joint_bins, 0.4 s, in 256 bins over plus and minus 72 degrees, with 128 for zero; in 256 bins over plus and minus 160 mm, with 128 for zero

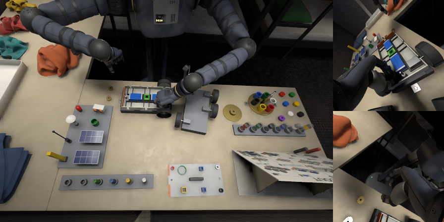R joints 79 74 -81 129 121 -105 -110, 271 -291 133, 0 0 -100, -98 19 0, 43, tips 15 18 124, 24 76 125, 7 76 125, -10 40 66, -21 39 59. L joints 75 18 -85 86 98 -58 -42, 486 -72 60, 4 -2 -100, 21 98 -1, 18, tips 15 -29 124, 24 -62 126, 7 -62 125, -10 -42 56, -22 -42 51. Torso joints 702. Base. Camera 864 -182 744, -44 15 -89, 20 98 6

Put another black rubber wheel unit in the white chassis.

128 128 128 128 128 128 128 115 128 128 128 128 128 128 128 128 128 128 128 128 128 128 128 128 128 128 128 128 128 128 8 127 134 130 129 125 130 128 125 129 128 128 128 128 128 128 128 128 128 128
